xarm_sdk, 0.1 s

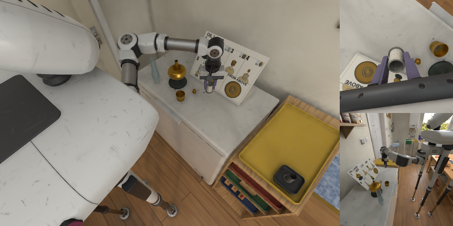R 684 -87 198, 0 -1 -100, -55 84 -1, 30. Base. Camera 131 -335 818, 40 42 -82, 62 -78 -9
arm.set_servo_cartesian([683.7, -87.4, 198.0, -179.7, -0.2, -146.8])
arm.set_gripper_position(234)
base.move(0.0, 0.0, 0.0)

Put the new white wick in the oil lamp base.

arm.set_servo_cartesian([700.7, -33.0, 207.0, -179.8, 0.0, -146.7])
arm.set_gripper_position(173)
